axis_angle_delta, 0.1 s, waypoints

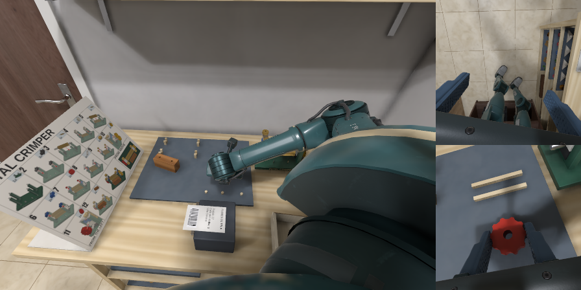R 421 -397 53, 37 -48 -79, -76 -65 4, 48. L 360 329 298, 0 0 -100, 49 -87 0, 110. Base. Head -42 41. Camera 92 -56 594, 56 -51 -66, -67 -74 0

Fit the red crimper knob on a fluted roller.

right position: 1.2 -2.9 0.9; rotation: 0.45 0.51 0.73 30.1; gripper: 3.8
left position: 0.0 0.0 0.0; rotation: -0.05 0.18 -0.98 0.7
base: 0.0 0.0 0.0
head: 0.2 -0.1
